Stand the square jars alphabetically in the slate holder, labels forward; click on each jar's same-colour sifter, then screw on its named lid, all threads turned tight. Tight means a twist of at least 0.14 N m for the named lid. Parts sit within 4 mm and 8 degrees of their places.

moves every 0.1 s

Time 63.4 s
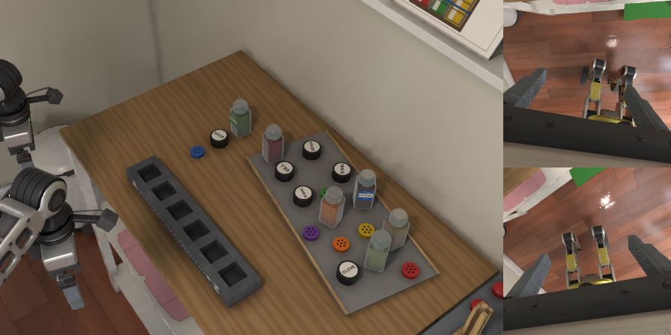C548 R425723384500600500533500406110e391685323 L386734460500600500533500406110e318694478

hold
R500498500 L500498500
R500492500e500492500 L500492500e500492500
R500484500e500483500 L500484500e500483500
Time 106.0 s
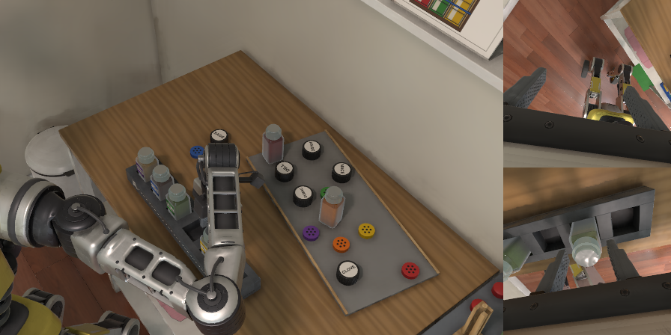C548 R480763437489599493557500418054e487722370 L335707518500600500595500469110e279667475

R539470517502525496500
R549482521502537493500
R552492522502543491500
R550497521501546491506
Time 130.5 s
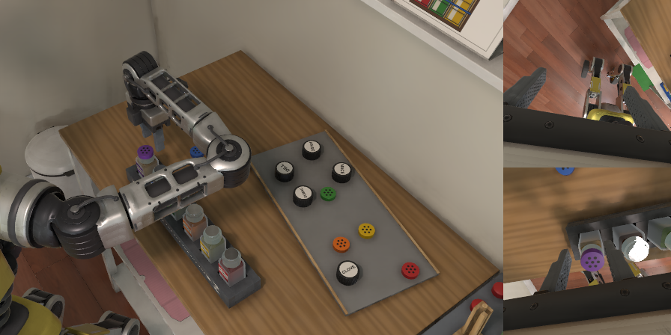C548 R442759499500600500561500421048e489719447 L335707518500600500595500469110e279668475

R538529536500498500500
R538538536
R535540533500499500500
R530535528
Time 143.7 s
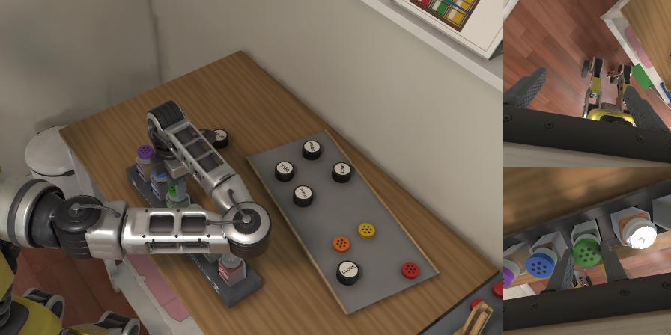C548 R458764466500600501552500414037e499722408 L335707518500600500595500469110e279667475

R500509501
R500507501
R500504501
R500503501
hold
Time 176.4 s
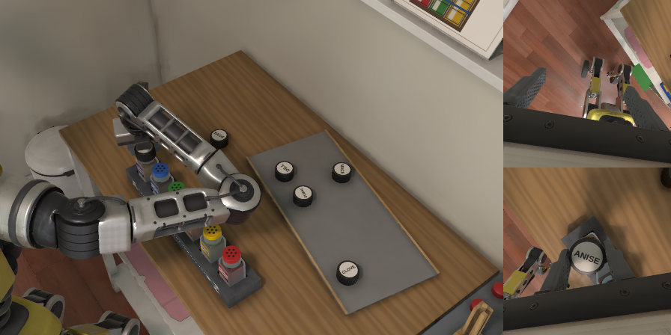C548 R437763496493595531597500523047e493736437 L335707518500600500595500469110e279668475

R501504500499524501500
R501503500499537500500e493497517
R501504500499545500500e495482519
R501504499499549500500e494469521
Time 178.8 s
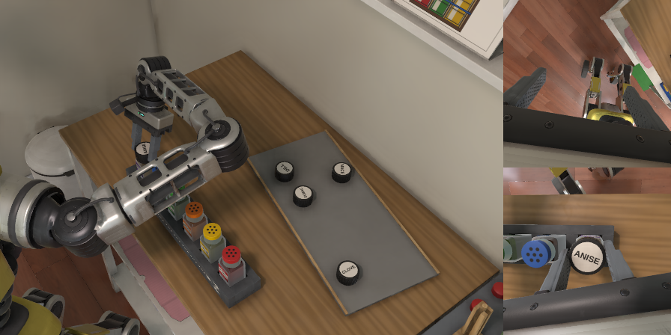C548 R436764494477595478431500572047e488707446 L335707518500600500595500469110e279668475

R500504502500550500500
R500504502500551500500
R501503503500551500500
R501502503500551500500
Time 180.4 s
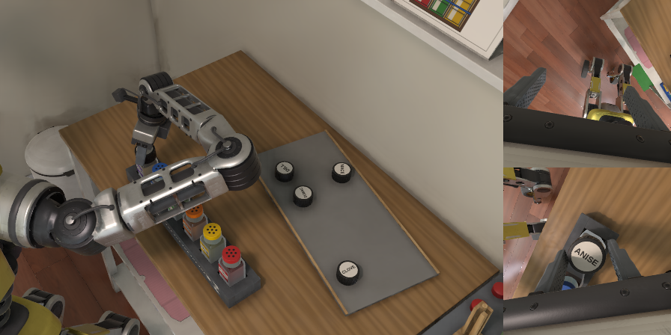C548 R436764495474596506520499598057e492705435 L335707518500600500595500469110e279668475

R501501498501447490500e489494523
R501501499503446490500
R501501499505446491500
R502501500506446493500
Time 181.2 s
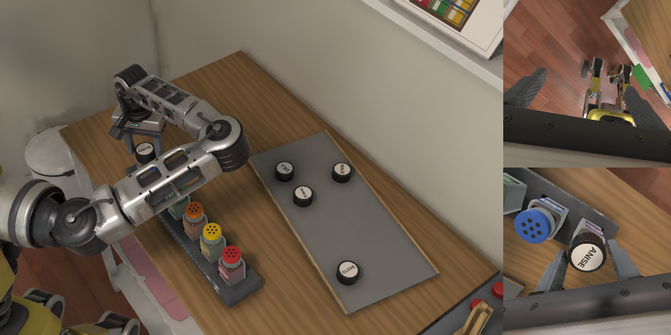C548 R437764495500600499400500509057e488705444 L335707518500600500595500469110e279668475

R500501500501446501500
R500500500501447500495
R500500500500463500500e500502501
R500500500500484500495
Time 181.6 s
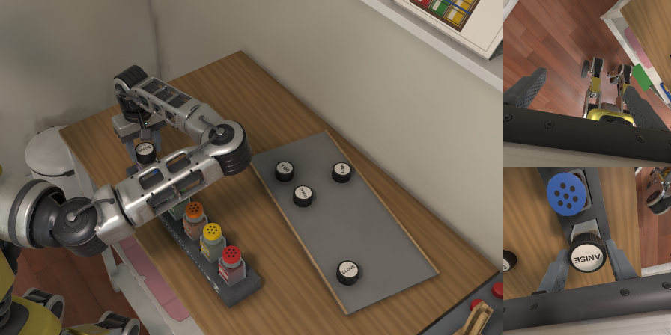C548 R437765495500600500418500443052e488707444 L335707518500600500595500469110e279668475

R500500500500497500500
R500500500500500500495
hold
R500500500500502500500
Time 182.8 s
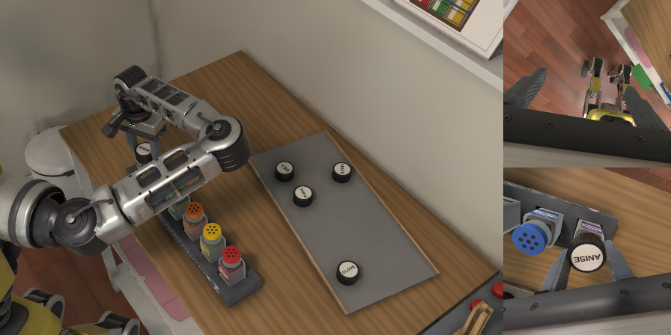C548 R437765495500600500414500550047e488703444 L335707518500600500595500469110e279668475

R500501500500556501500
R500501500500555501500e498494499
R500501500500555500500
R500501500499556500500
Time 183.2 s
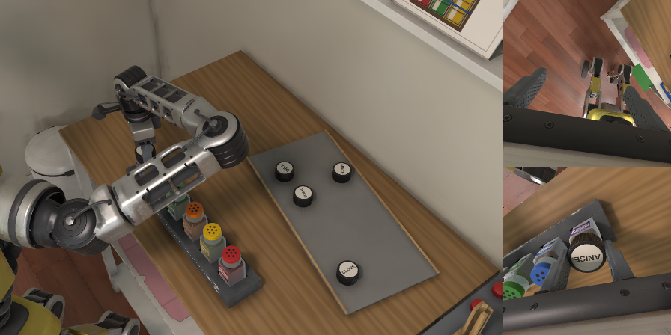C548 R437765495500600500467500595047e487701444 L335707518500600500595500469110e279668475

R500501500500556501500
R500501500500554500500e498492499
R500501500500538500500
R501501500500517500500
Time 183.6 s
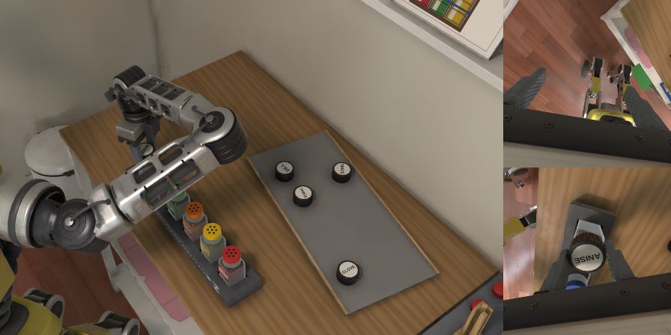C548 R437765495500600500546500589048e486698444 L335707518500600500595500469110e279668475

hold
hold
R501501500500501500510
hold
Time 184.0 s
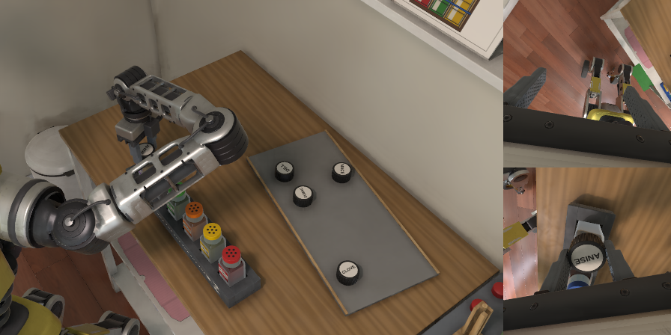C548 R437765495500600500549500587056e486698443 L335707518500600500595500469110e279668475

hold
hold
R500495500
R502484499500499500500
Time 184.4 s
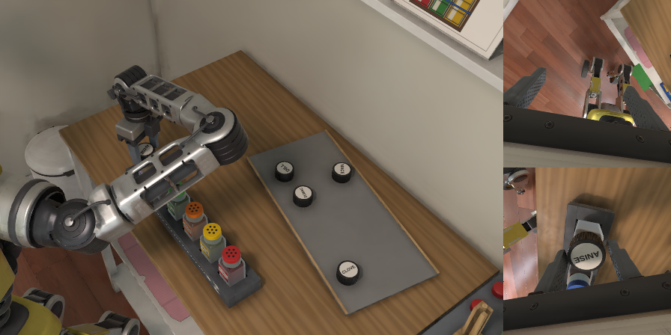C548 R437765495500600500549500587057e486698443 L335707518500600500595500469110e279668475

R508473496500497500500
R519466488500492500500
R533469480500486500500
R545482473500478500500
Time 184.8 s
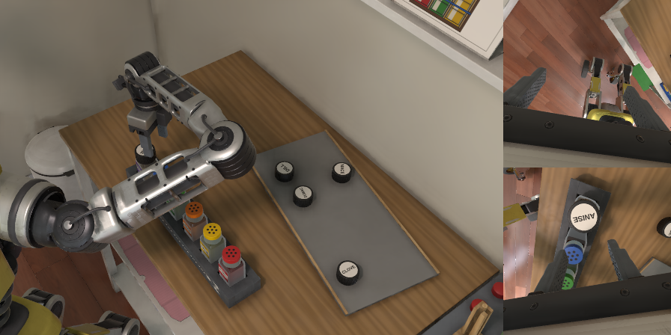C548 R448751489500600501535499594057e490697433 L335707518500600500595500469110e279668475

R553496468499472500500
R556506467500467500500
R556512467500463499500
R555515466500461499500
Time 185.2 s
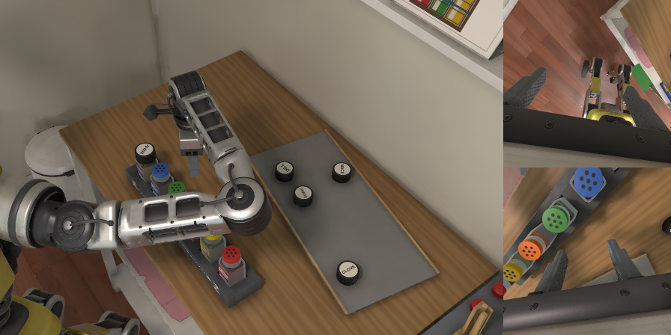C548 R471754475499600501486499599057e497709411 L335707518500600500595500469110e279668475

R555515466499459499507
R556515467500457499500
R556515467500456499500
R554515467500456499500
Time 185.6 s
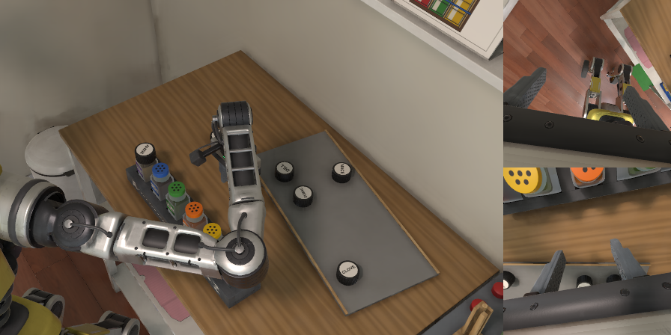C548 R494760461499600501431499572064e496722392 L335707518500600500595500469110e279668475

R554514468500456499500e491520474
R555514468500457499500e492518480
R555515468500458499500e493516485
R556515467500459499500
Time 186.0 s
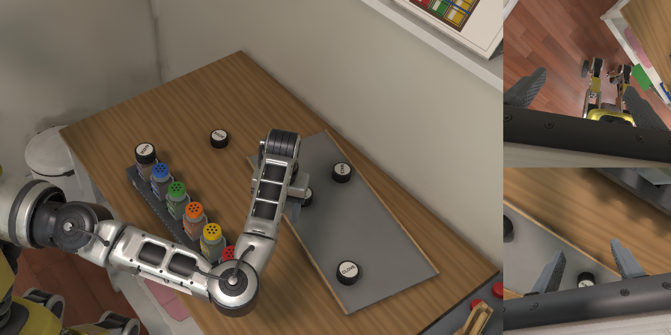C548 R517766447499600501402499518064e493730383 L335707518500600500595500469110e279668475

R556515467500461499500
R556515467500464499500
R555515468500467498500
R551516470500473498500
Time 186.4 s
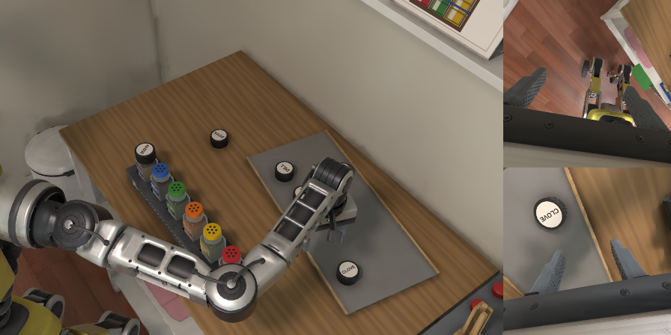C548 R540772433499600501406499467064e492730381 L335707518500600500595500469110e279668475

R544515474499479498500
R533514481499486499500
R521512488500492499500
R511507495
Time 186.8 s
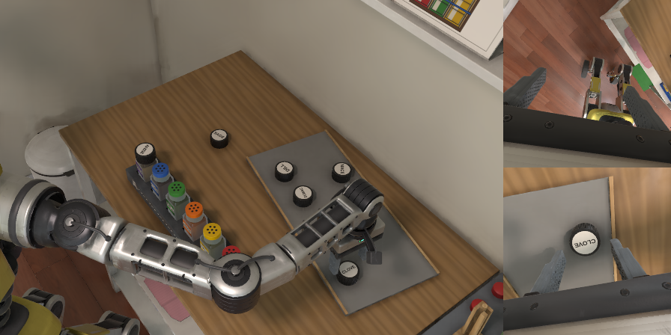C548 R552778426499600500413499451064e494728384 L335707518500600500595500469110e279668475

R504502499
hold
hold
R500509500
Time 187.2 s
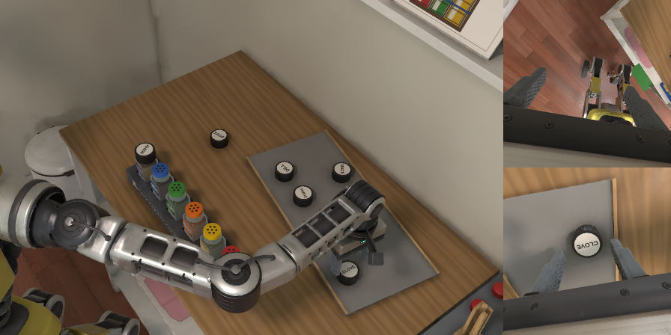C548 R552778426500600500413500451064e494728384 L335707518500600500595500469110e279668475

R500517500e499505500
R500521500499500500500
R500518501
R500513500
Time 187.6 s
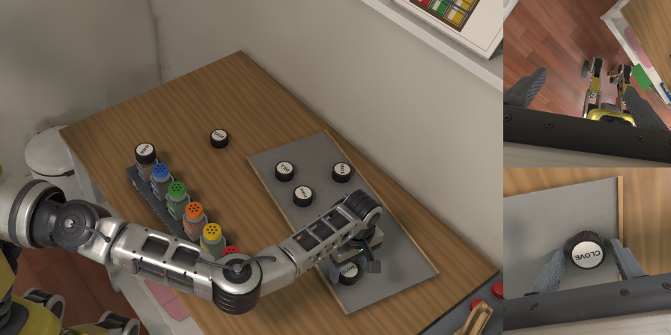C548 R552786426500600499413499451064e494729384 L335707518500600500595500469110e279668475

R500507500500500500460
R500502500500500500460
R500500500500500500460
R500500500500500500490
R500500500500500500490
R500500500500500500490
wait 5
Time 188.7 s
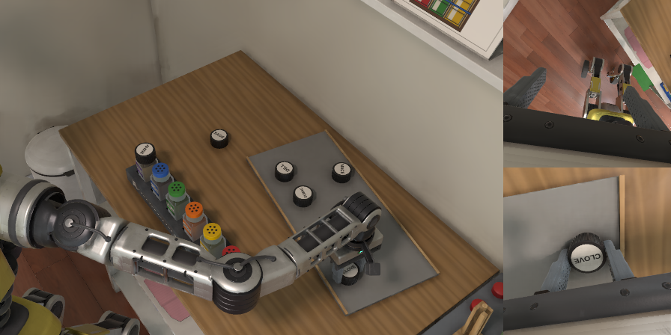C548 R552787426500600500413499451047e494729385 L335707518500600500595500469110e279668475

R494490503500497500500
R486480507500493500500
R474475514500486500500
R462476520500478500500
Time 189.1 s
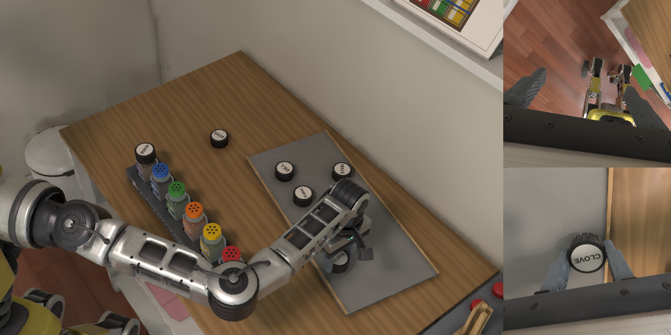C548 R544779430500600500421500438047e493730382 L335707518500600500595500469110e279668475

R453478525500469500500e494507489
R447480527500462501500e496508494
R445482528500456501500
R445484529500452501500
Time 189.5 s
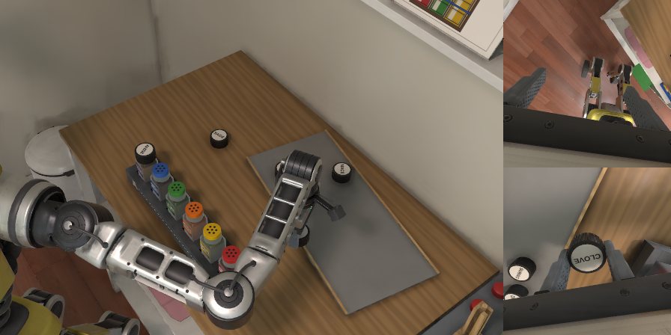C548 R522771442501600500468500405047e491733378 L335707518500600500595500469110e279668475

R446486528499450501500
R447486527499449501500
R448486527500449502500
R449486526500449502500
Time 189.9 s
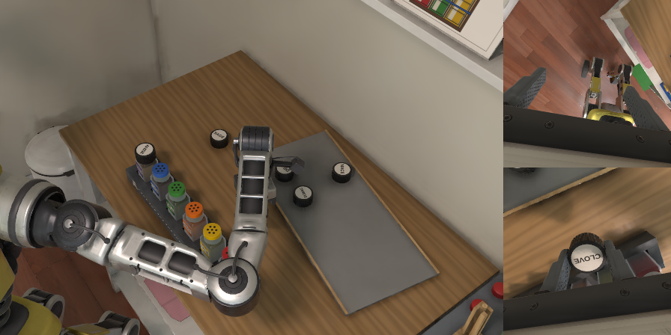C548 R500765453501600500540500408047e493729383 L335707518500600500595500469110e279668475

R450486527500449501500
R449486527500449501500
R447485528499450501500
R446484528500451501500e506472540
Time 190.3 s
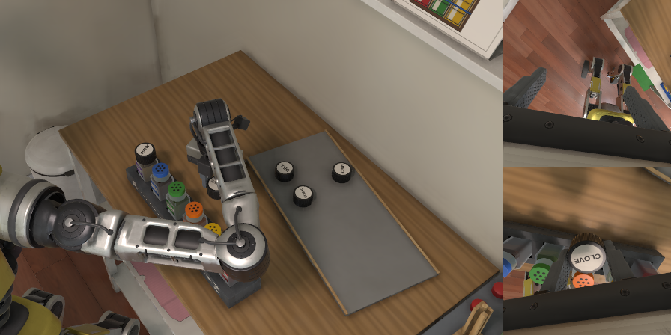C548 R478758464501600500592499460047e497721395 L335707518500600500595500469110e279668475

R444485529500453501500
R444486529500456501500
R447491527500463501500
R453495524500470501500e492475544
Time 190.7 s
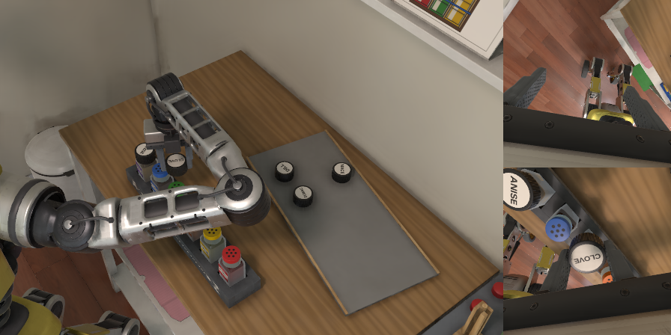C548 R456753476501600500598499519047e497708415 L335707518500600500595500469110e279668475

R465503518500480501500
R478508512500489501500
R489508506500495501500
hold
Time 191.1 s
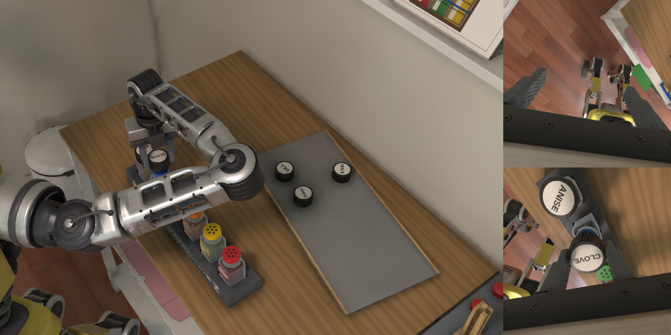C548 R447756480500600499594500534047e494703426 L335707518500600500595500469110e279668475

hold
hold
R501506501
R501513501501500500500
R500516500
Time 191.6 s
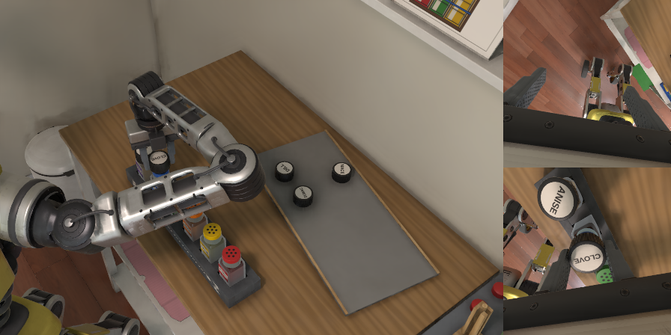C548 R447758481500600500594500534047e495704426 L335707518500600500595500469110e279668475

R500516499
R500514500
R500511500500503500500
R500506500500515500500
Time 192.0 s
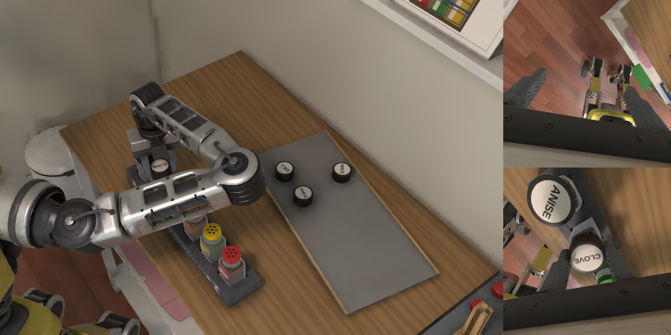C548 R447764480500600500594500533047e495707426 L335707518500600500595500469110e279668475

R500504500500529500500e499497500
R500504500500543501500e498496500
R500504500500552501500e499497499
R500504500500555501500e499498500
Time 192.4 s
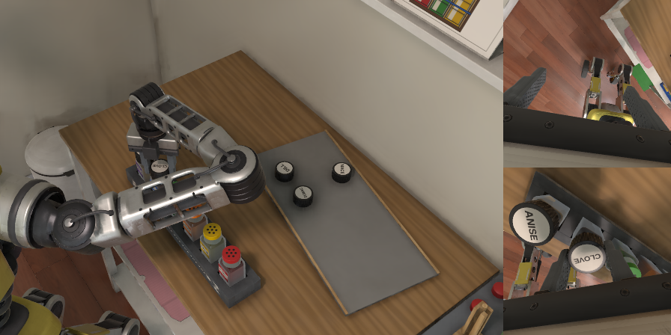C548 R447764480500600500599500486047e495705426 L335707518500600500595500469110e279668475

R500504500500556501500e499498500
R500504501500556501500e499498500
R499504501500556501500e499498500
R500504501500556500500e499498501
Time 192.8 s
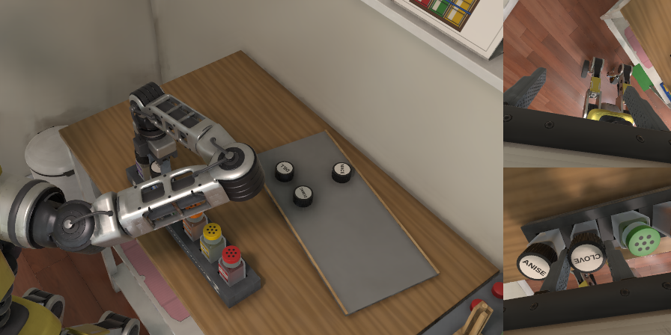C548 R447764480500600500558500419047e494703426 L335707518500600500595500469110e279668475

R500504501501557500500e500498499
R500504501501557500500e500497499
R500504501501556500500e499497500
R500504501501556500500e499497499
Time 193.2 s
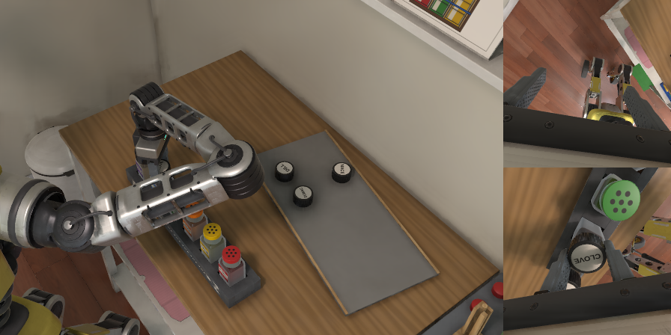C548 R447764480500600500480500402047e494702426 L335707518500600500595500469110e279668475

R500504501501556500500e499497499
R501504501501556500500e499497499
R501504501501556500500e499497499
R501504501501557500500e499496499
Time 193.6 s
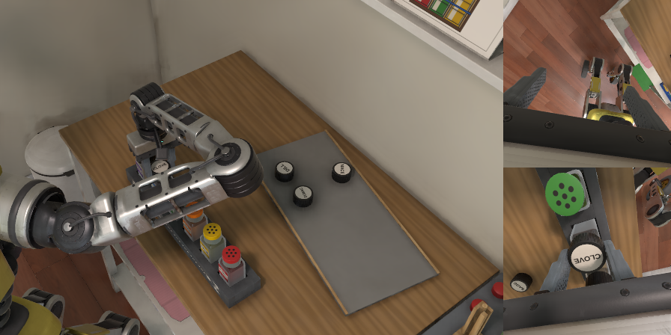C548 R447765481500600500410500456047e493700426 L335707518500600500595500469110e279668475

R501504501500557500500e499496500
R501504501500556500500e499496500
R501504501500556499500e499496500
R501504500500556499500e498496501
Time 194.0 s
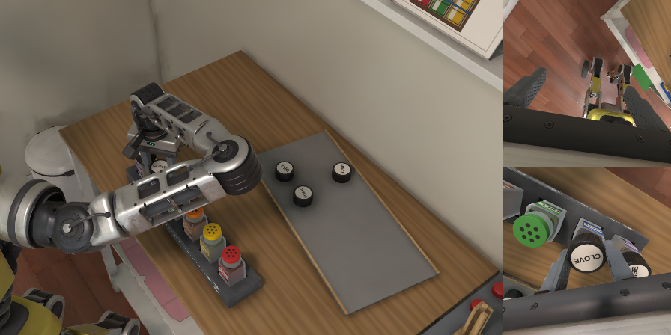C548 R447765481500600500404500526047e493698426 L335707518500600500595500469110e279668475

R501504500500556500500
R501504500500556500500e501504500
R501504500500557500500
R501504500500557500500
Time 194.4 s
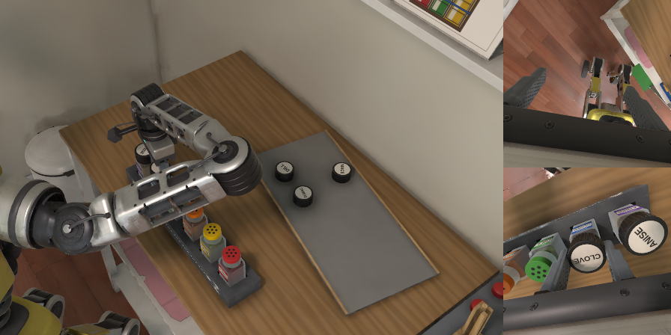C548 R447765481500600500463499593047e493699425 L335707518500600500595500469110e279668475

R501503500500556500500
R501502500499556500500e498493500
R500501500499552500500
R500501500500534500500
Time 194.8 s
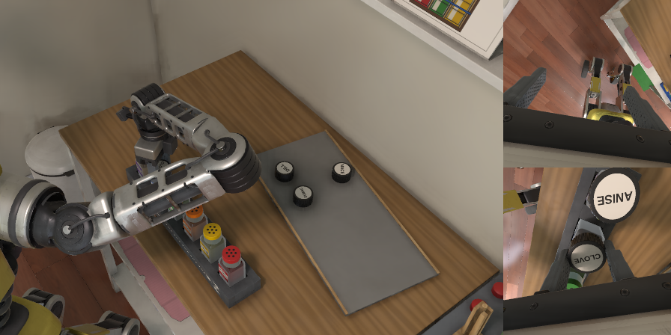C548 R448765481500600500540500592047e492696425 L335707518500600500595500469110e279668475

R500501499500513500500
hold
hold
R500500500500500500510
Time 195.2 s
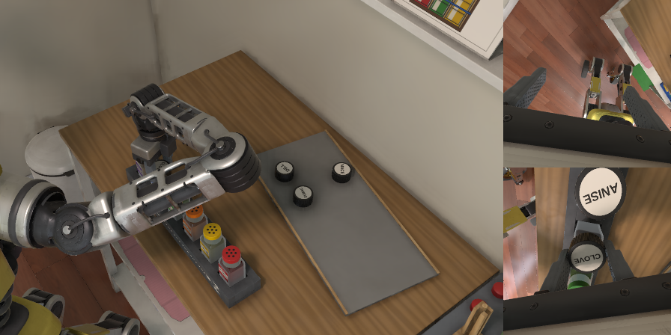C548 R447765480500600501550499586047e492696425 L335707518500600500595500469110e279668475

hold
R500500500
hold
R500500500499493500500
R500500500499480500500
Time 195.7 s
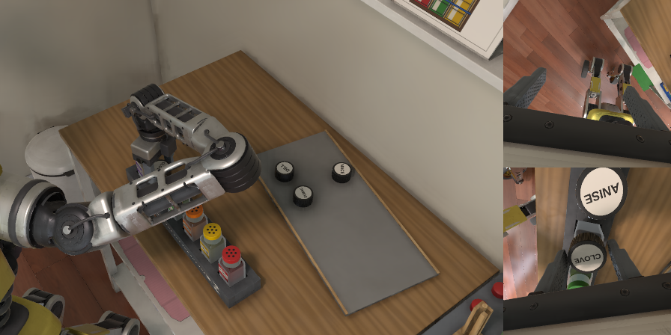C548 R447765480500600500550500587057e492696425 L335707518500600500595500469110e279668475

R500500500500467500500
R500500500500457500500
R500500500500451500500e501503500
R500500500500449500500
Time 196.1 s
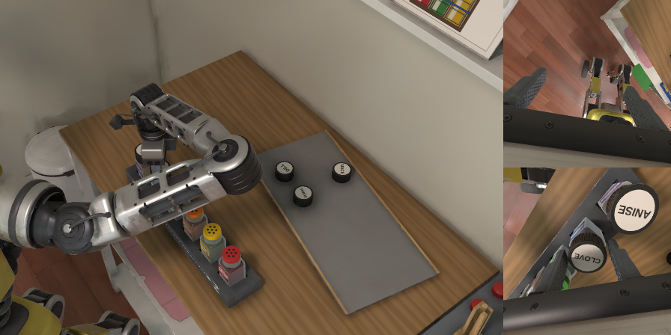C548 R448765480500600500490500600057e492698425 L335707518500600500595500469110e279668475

R500500500500450500500
R500500500500450500500e502504500
R500500501501449500500
R500500500500449500500
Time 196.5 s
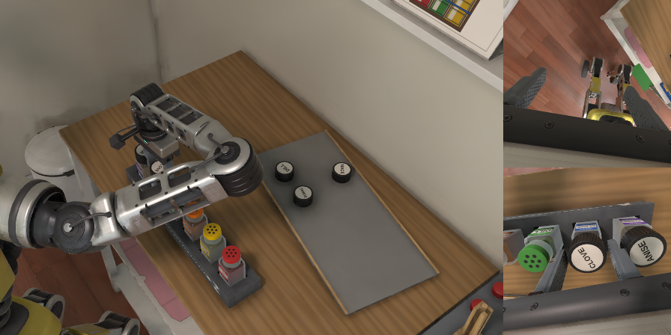C548 R447765481500600500425500566057e493700426 L335707518500600500595500469110e279668475

R500500500500450500500e501503500
R500500500500450500500
R500500500500450500500
R500500500500449500500
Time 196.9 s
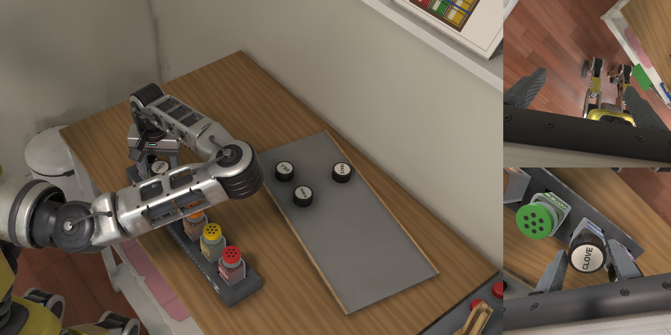C548 R447765480500600500400500499057e494702426 L335707518500600500595500469110e279668475

R500500500500460500495e500500500
R500500500500480500500
R500499500500495500495
R500500500
